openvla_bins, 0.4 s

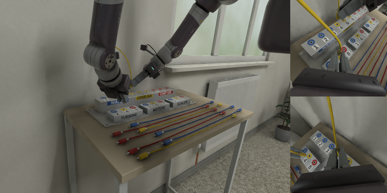R -48 -63 793, -75 62 21, 2 -30 95, 11. L -82 5 649, 15 49 86, 96 13 -25, 11. Base. Camera 284, 6 -95 -30

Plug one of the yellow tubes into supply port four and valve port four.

128 141 131 127 128 129 0 126 141 131 129 128 129 0 128 128 128
